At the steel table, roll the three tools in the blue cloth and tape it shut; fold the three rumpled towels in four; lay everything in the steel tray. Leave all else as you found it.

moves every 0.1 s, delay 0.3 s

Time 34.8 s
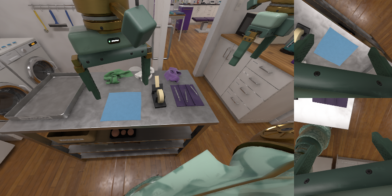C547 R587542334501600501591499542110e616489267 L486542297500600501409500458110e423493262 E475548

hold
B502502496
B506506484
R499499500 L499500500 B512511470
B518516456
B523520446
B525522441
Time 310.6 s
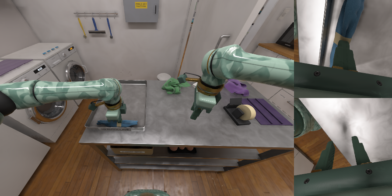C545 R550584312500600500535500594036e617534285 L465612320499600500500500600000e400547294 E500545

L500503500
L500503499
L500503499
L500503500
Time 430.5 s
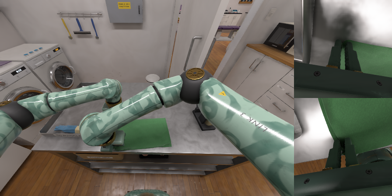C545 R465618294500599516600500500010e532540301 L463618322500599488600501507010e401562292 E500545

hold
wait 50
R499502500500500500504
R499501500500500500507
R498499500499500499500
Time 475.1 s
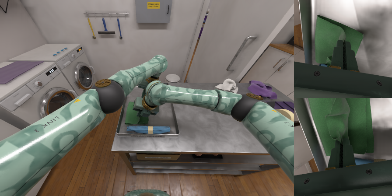C545 R490611329462591520592538500003e582562301 L494604354467594488594534500003e474548299 E500545

R504505499502501490500 L507512500502501490500
R504505499501500491500 L506511500502501491500
R504505500501500492500 L505510500502500492500
R504505500501500493500 L505508500501500494500
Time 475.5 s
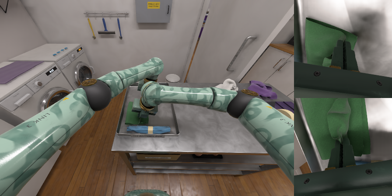C545 R491613329474594522596527500003e578560303 L496609354479597492598522500003e463550303 E500545

R504504499501500495500 L505506500501500495500
R502502499501500497500 L504504499
R501502499500500498500 L501503499500500498500
hold
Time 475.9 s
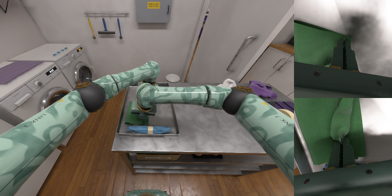C545 R493615329485596523599516500003e574557304 L499614354489599494599511500003e457553304 E500545

R500501499500500499500
R500500499
hold
hold
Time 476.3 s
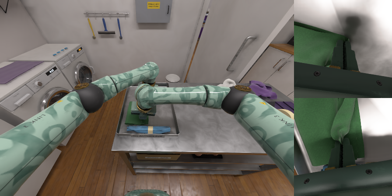C545 R494615329487596524599513500003e573557305 L499614354492599494600508500004e456554304 E500545

R500499499499500499510 L500500501501500499504
R500498499499500497519 L500499501501500498519
R500497499500500495500 L500498500501500497500
R501496499501500494521 L500496499501500495521
R501496500500499492500 L501496499501499493500
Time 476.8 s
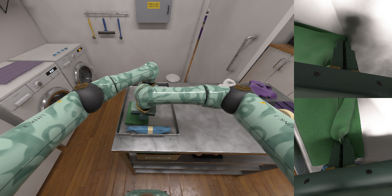C545 R494615329488596524599512500006e572556305 L499614354492600495600508500005e455554304 E500545

R501497499500500492507 L502497499501499493507
R506498499500500494500 L504498499501500495500
R511499499500500496500 L507498499500500496500
R516499499500500497500 L511499499500500497500
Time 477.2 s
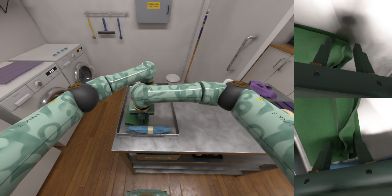C545 R494614329497597524600503501043e567553306 L499613354499600496600501500044e449555305 E500545

R517499499500500498500 L512500499
R517500499e515502498 L512500499500500499500
R518500499500500499500e516503498 L511499499
R518500499 L512500499500500499500
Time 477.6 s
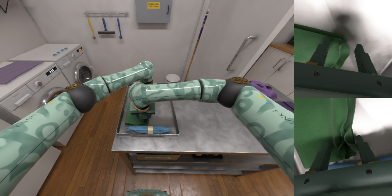C545 R498614329504597524600496501050e568550306 L502613354506600497600494501051e448556305 E500545

R518499499500500499500 L511499499
R516496498 L511496498500500498500
R514492497500500499500 L509492498
R511485495 L507484498500500497500e498490502
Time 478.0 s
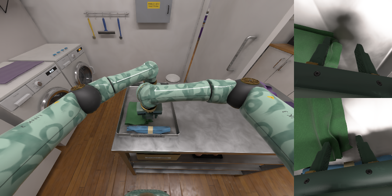C545 R506613328505597524600495501050e575551305 L508613354507600497600493501051e453556304 E500545

R509480494 L505479497500500496500
R506481495 L502480497
R503486496500500499500 L501486498500500498500
R502493498 L501492499
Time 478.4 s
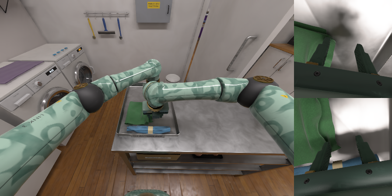C545 R513610327506597524600494501050e581547304 L512609353510599497599490501051e455553304 E500545

hold
hold
hold
R502498499 L497498499500498500500
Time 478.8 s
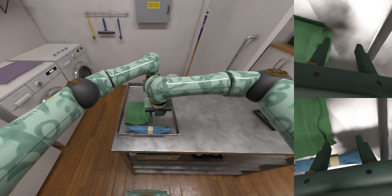C545 R514604326506597524600493501050e583543304 L513603353514599497599486500051e452551305 E500545

R504496498 L493496498500496501500
R508493497500499501500 L486493496500492501500
R511490496500498501497 L480491494499487501497
R514488495500498501500 L474489493499484502500
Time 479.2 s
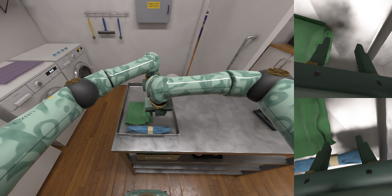C545 R515603326507597524600493501050e583542304 L512602352514599497599486503051e452551305 E500545

R516487495499498501500 L471487493498483503500
R517487495499498501500 L470486492498482502500
R518486495500498501500 L470486492498481502500
R517486494500498501500 L470486492498482503500
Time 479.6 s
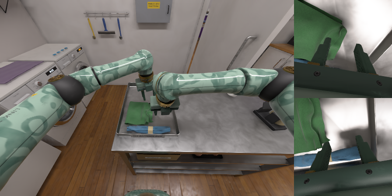C545 R521599324504597524600495503050e589540302 L502598350512599499597489523048e441549306 E500545

R517487495 L470486492498482503497
R516488495500498501500 L471487491499481502500
R516488496500498501497 L471488490500481502500
R516490496500498500500e514499490 L474491487500482501500
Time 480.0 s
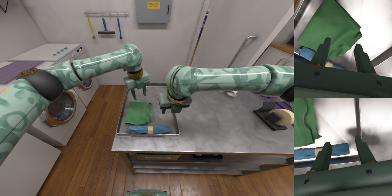C545 R528593322501597524600497507047e598537298 L489592347509600500587492549048e427543305 E500545

R515491497 L476492485501481501500
R514492498500499499500 L476493483502481501500
R515492497500498499500 L477494482502482500500
R515492497500498499500 L478494483502482500497
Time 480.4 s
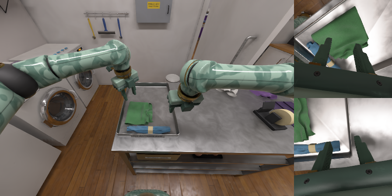C545 R536588320500597524600498510044e606536293 L477588342507600503569493572045e414538302 E500545

R514492498500498499497 L478494482502481500500
R514492498 L478493482502481500500
R515492498501499500500 L476494482502481500500
R514493497501498500500 L477494483502482500500
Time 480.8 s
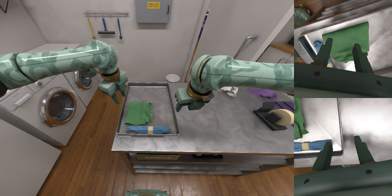C545 R542585320500597525599497512043e612534289 L468585334506599509547489588042e402534296 E500545

R514493497500498499500 L478494483502482500500
R513493498500498499500 L480494484502483500500
R511494499 L483495486502486500500
R508496499 L487497490501490501500
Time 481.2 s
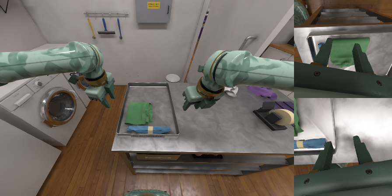C545 R549582319500597525599497515041e617533284 L458583326503599514520485597042e392530289 E500545

R505497499 L492498494500494501500
hold
L499500499500499500500
hold
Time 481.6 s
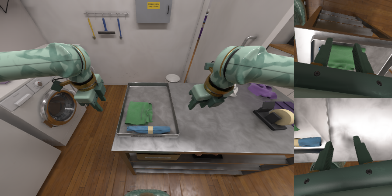C545 R553579318500597525599496516041e621533280 L451581321500598518501482598042e386527282 E500545

hold
hold
B500497500
B500491500
R501500499500499500500 B500485500
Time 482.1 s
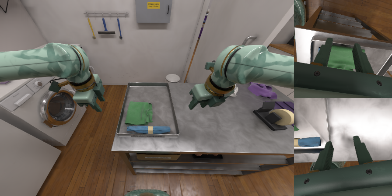C545 R553579318500597525599496516041e621533280 L451581321500598518500482598042e385527281 E500545

B500479500
B500473500
B500467500
B499462499
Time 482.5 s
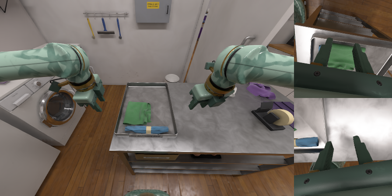C545 R553579318500597525598496517041e622533280 L451581321500598518500482598042e386527281 E500545

B499458499
B500452500
B500449500
B499446499
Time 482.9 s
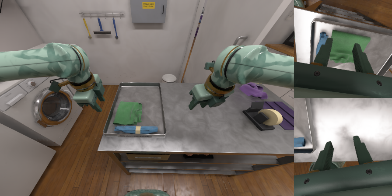C545 R553579318500597525598496517041e621533280 L451581321500598518500482598042e385527281 E500545

B499444499
B500442500
B500439500
B500439499
